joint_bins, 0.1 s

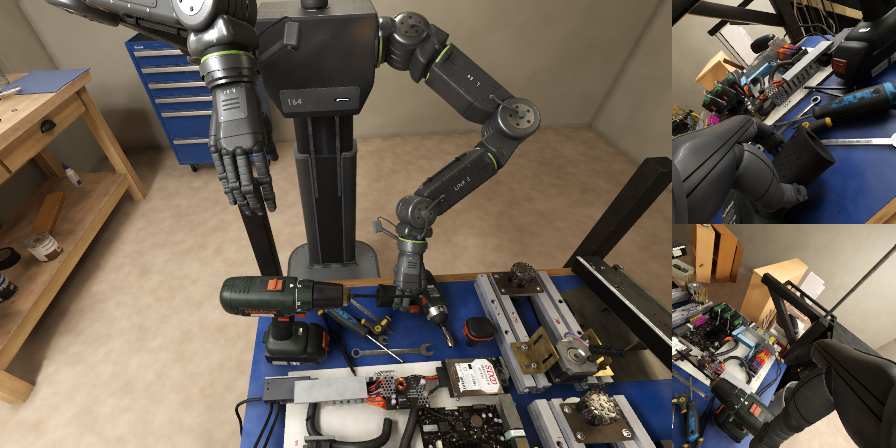R joints 129 28 -112 94 -83 64 -113, 562 -60 446, -7 14 -99, 100 1 -7, 81, tips 13 -10 103, 18 89 104, 3 90 105, -11 90 102, -24 88 86. L joints 55 49 -90 105 24 -51 77, 504 156 53, -1 -11 -99, -100 8 0, 39, tips 13 -13 104, 19 -66 105, 4 -64 105, -8 -35 47, -18 -35 43. Torso joints 801. Camera 906 22 699, -71 0 -71, 4 100 -4

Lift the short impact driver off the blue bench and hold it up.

120 138 134 128 139 123 123 255 128 128 128 128 128 128 128 128 128 128 128 128 128 128 128 121 138 134 127 128 154 134 78 128 128 128 128 128 128 128 128 128 128 128 128 128 128 128 128
